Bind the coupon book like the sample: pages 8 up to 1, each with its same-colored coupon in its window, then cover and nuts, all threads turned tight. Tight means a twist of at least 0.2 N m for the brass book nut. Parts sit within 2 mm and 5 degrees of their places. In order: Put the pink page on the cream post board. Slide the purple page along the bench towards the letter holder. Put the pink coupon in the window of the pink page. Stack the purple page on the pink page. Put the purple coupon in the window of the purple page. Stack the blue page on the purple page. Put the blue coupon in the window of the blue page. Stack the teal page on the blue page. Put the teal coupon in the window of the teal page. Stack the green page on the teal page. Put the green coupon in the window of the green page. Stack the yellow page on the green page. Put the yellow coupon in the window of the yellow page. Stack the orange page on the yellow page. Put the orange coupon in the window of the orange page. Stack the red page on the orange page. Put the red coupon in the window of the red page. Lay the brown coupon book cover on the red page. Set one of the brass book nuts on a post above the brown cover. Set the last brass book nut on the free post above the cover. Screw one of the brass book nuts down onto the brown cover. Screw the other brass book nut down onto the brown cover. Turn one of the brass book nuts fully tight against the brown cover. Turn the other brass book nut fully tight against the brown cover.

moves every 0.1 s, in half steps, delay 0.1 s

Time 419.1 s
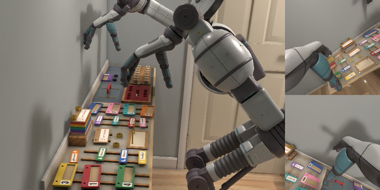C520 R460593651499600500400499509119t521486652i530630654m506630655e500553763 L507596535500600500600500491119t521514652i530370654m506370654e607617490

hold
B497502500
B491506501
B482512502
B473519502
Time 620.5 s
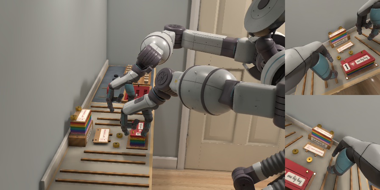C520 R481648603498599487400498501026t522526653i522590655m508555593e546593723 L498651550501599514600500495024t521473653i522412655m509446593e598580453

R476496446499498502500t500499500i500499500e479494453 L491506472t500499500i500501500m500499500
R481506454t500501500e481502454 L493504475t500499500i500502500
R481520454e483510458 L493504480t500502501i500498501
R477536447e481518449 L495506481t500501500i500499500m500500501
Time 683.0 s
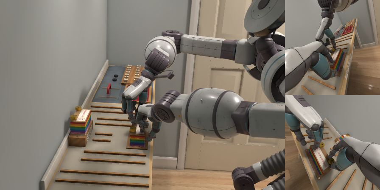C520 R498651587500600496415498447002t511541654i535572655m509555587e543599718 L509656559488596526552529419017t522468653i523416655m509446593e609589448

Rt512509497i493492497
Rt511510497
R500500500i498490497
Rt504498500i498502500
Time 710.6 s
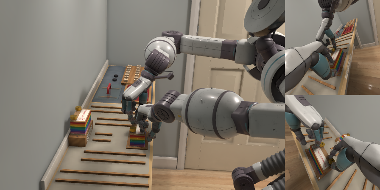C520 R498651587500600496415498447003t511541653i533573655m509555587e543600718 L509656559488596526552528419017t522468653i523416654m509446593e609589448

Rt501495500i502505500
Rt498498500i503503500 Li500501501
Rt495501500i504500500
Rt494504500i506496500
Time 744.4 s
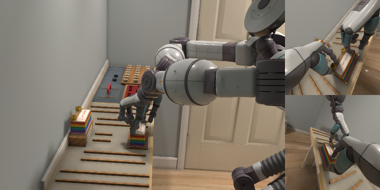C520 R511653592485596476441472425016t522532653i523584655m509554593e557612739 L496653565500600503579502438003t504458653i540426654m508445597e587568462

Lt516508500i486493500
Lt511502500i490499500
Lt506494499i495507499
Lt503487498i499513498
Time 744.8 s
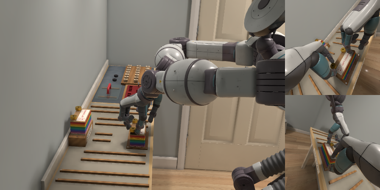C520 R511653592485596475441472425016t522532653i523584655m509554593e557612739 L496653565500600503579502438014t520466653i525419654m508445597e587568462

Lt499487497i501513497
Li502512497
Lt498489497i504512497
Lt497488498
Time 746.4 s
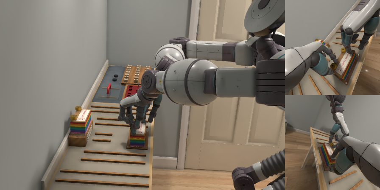C520 R511653592485596475441472425016t522532653i523584655m509554593e557612739 L496653565500600503579502438008t508462653i536423655m508445597e587568462

Ri501497499 Lt514505500i488497500
Lt508497499i493504499
Lt504490498i498511498
Lt502486497i501513497
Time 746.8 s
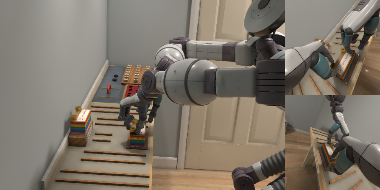C520 R511653592485596476441472425016t522532653i523584655m509554593e557612739 L496653565500600503579502438012t521465653i524421654m508445597e587568462

Ri500497500 Lt499488498i502512497
Lt498489498
Lt497488498i504512497
Lt496487497i505512496
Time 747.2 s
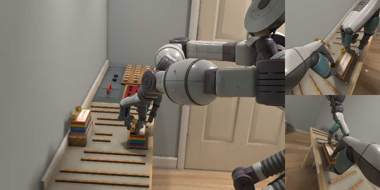C520 R511653592485596476441472425016t522532653i523584655m509554593e557612739 L496653565500600503579502438009t520462653i525423654m508444597e587568462

Lt496486497i506513496
Lt496485497i505514496
Lt497485498i503515497
Lt499485498i501515497
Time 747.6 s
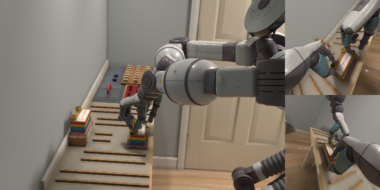C520 R511653592485596476441472425016t522532653i523584655m509554593e557612739 L496653564500600503579502438003t511459653i534426655m508444597e587568462

Lt501486498
Lt496498500i503502499
Lt495501500i505499499
Lt496502500i504498499
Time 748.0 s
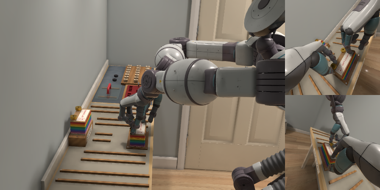C520 R511653592485596475441472425016t522532653i523584655m509554593e557612739 L496653565500600503579502438000t506456653i538429655m508444597e587568462

Lt501506500i499495500
Lt509509500i492492500
Lt515510500i486491500
Lt515507500i486494500
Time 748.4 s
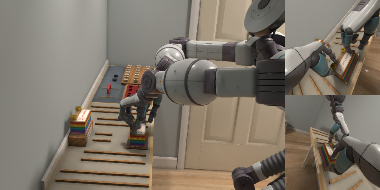C520 R511653592485596475441472425016t522532653i523584655m509554593e557612739 L496653565500600503579502438009t509462653i536423654m508445597e587568462

Lt510500499i491501499
Lt505492499i496508499
Lt503487498i500513498
Lt499488498i501513498
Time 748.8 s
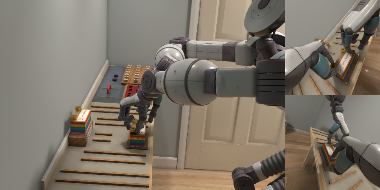C520 R511653592485596475441472425016t522532653i523584655m509554593e557612739 L496653565500600503579502438010t521464652i524422654m508445597e587568462

Li502512497
Lt498488498i504512497
Lt497488497i505512496
Lt496487497i506513496
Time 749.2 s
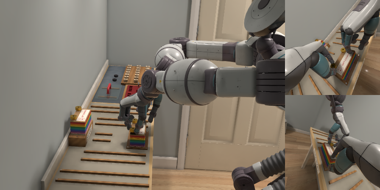C520 R511653592485596475441472425016t522532653i523584655m509554593e557612739 L496653565500600503579502438008t519463653i526423655m508444597e587568462

Lt496486497i505513496
Lt497485498i504514497
Lt498484498i502514496
Lt500485498i501514496
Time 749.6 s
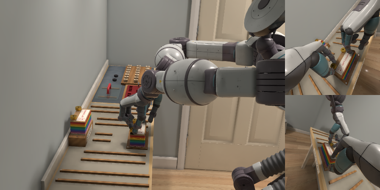C520 R511653592485596476441472425016t522532653i523584655m509554593e557612739 L496653565500600503579502438002t510458653i535427655m508445597e587568462

Lt496496500i503504500
Ri500498499 Lt495500500i504501500
Lt495502500i504499500
Lt499504500i501496500
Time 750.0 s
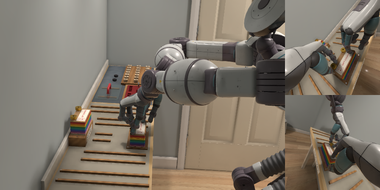C520 R511653592485596476441472425016t522532653i523584655m509554593e557612739 L496653565500600503579502438000t505456653i540429655m508444597e587568462

Lt506508500i495492500
Ri500497500 Lt513510500i488491500
Lt516509500i485492500
Lt512503499i488498499
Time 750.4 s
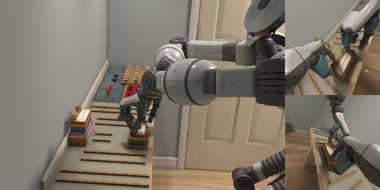C520 R511653592485596476441472425016t522532653i523584654m509554593e557612739 L496653565500600503579502438011t512464653i533421655m508445597e587568462

Ri500497500 Lt507495499i494505499
Lt503488498i499512498
Lt502487498i501513498
Lt499489498i502512497
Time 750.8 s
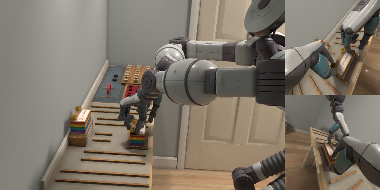C520 R511653592485596476441472425016t522532653i523584655m509554593e557612739 L496653565500600503579502438009t521463652i524423654m508445597e587568462

Lt498489498i503512497
Lt497488497i504512496
Lt496487497i505512496
Lt496486497i506513496
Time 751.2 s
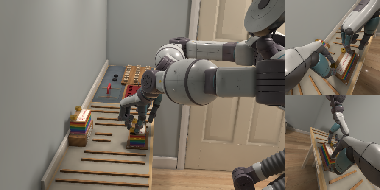C520 R511653592485596476441472425016t522532653i523584655m509554593e557612739 L496653565500600503579502438008t518462653i526423654m508445597e587568462

Lt496485498i505514497
Lt497484498i503515497
Lt499485498i501514496
Lt502486498i500514496
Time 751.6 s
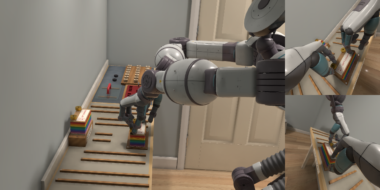C520 R511653592485596476441472425016t522532653i523584655m509554593e557612739 L496653565500600503579502438002t509458653i535427655m508445597e587568462

Lt496499500i503502499
Lt495502500i504499500
Ri500498500 Lt497504500i503497500
Lt503507500i498494500
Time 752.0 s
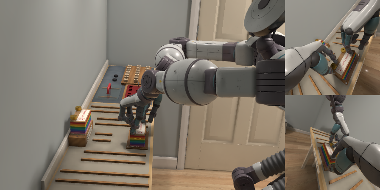C520 R511653592485596475441472425016t522532653i523584655m509554593e557612739 L496653565500600503579502438000t504456653i540429654m508444597e587568462

Lt510509500i490491500
Lt515509500i485491500
Lt514505500i487495500
Lt509499499i492502499
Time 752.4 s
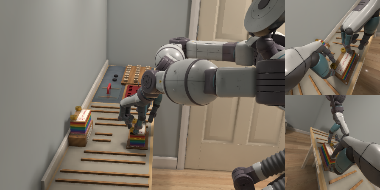C520 R512653592485596475441472425016t522532653i523584655m509554593e557612739 L496653565500600503579502438013t515466653i529419654m508445597e587568462

Lt505491498i498510498
Lt502487498i500513498
Lt499488498i501513498
Li502512497
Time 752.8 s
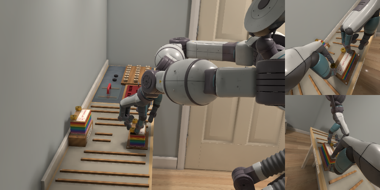C520 R511653592485596475441472425016t522532653i523584655m509554593e557612739 L496653565500600503579502438009t521463652i524423654m508445597e587568462

Lt498488497i504512496
Lt497487497i505512496
Lt496486497i506513496
Lt496485498i505514497
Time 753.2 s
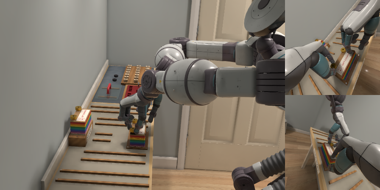C520 R512653592485596475441472425016t522532653i523584655m509554593e557612739 L496653565500600503579502438008t518462653i528424654m508444597e587568462

Lt497484498i504514497
Lt498484498i502515496
Li500514496
Lt496497500i503503500
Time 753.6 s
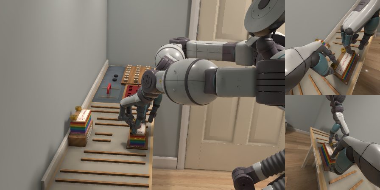C520 R512653592485596476441472425016t522532653i523584655m509554593e557612739 L496653565500600503579502438000t508456653i537429654m508444597e587568462

Lt495501500i504500500
Lt496502500i504498500
Lt500505500i500495499
Lt507509500i493492500
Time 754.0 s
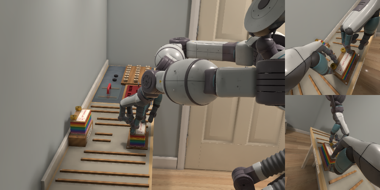C520 R512653592485596475441472425016t522532653i523584655m509554593e557612739 L496653565500600503579502438001t503457653i541428654m508444597e587568462

Lt514510500i487491500
Ri500498499 Lt516508500i485493500
Lt512502499i490499499
Lt506494499i495507499
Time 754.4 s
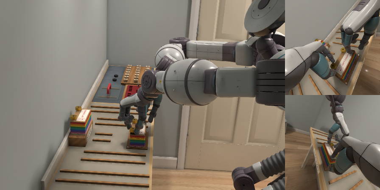C520 R511653592485596476441472425016t522532653i523584655m509554593e557612739 L496653565500600503579502438015t518467653i527419654m508444597e587568462

Lt503487498i500513498
Lt499487498i501513498
Li502512497
Lt498489498i503512497
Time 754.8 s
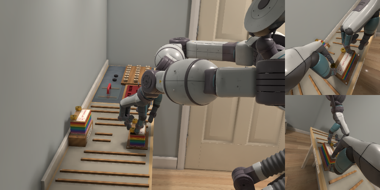C520 R511653592485596476441472425016t522532653i523584654m509554593e557612739 L496653565500600503579502438009t520463653i524423655m508444597e587568462

Ri500497500 Lt497488497i504512496
Lt496487497i506513496
Lt496486497i506513496
Lt496485498i505514497
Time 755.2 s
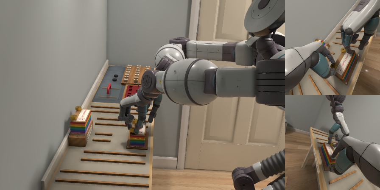C520 R511653592485596476441472425016t522532653i523584655m509554593e557612739 L496653565500600503579502438007t516462653i529424654m508444597e587568462

Lt498484498i503514496
Lt500485498i501514496
Lt496496500i503504500
Ri500497500 Lt495499500i503501500
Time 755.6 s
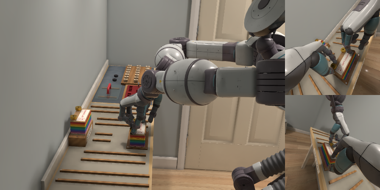C520 R511653592485596476441472425016t522532653i523584655m509554593e557612739 L496653564500600503579502438000t508456653i537429654m508444597e587568462

Lt495502500i504499500
Lt498503500i502497500
Lt504507500i496493500
Lt512509500i489491500
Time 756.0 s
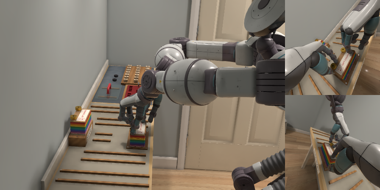C520 R511653592485596475441472425016t522532653i523584655m509554593e557612739 L496653565500600503579502438002t503458653i541427655m508444597e587568462

Lt516509500i485492500
Lt513505500i488497500
Lt508497499i493504499
Lt504490498i498511498
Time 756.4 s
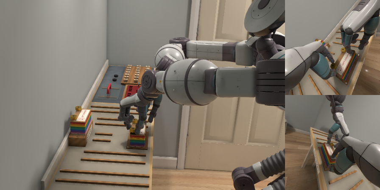C520 R511653592485596475441472425016t522532653i523584655m509554593e557612739 L496653565500600503579502438013t520466653i525420654m508444597e587568462

Lt502486497i500513497
Lt499488498i502512497
Ri500498500 Lt498489498
Lt497488498i504512497
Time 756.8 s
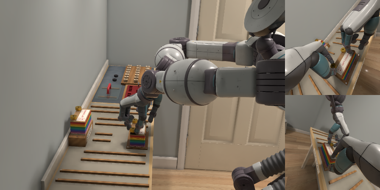C520 R511653592485596475441472425016t522532653i523584655m509554593e557612739 L496653565500600503579502438009t520462653i524423654m508444597e587568462

Lt496488497i505512496
Lt496486497i506513496
Lt496485497i505514496
Lt497485498i504514497
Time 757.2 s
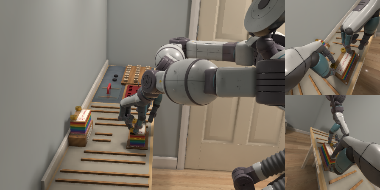C520 R512653592485596475441472425016t522532653i523584655m509554593e557612739 L496653565500600503579502438006t515461653i531424654m508444597e587568462

Ri500498499 Lt499485498i502515497
Lt501486498
Lt496498500i503503500
Lt495501500i505499499
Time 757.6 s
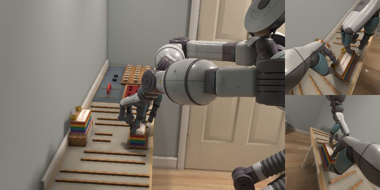C520 R511653592485596476441472425016t522532653i523584655m509554593e557612739 L496653565500600503579502438000t507456653i538429655m508444597e587568462

Lt496503500i504498499
Lt501506500i499495499
Lt509509500i492491500
Lt515509500i486491500
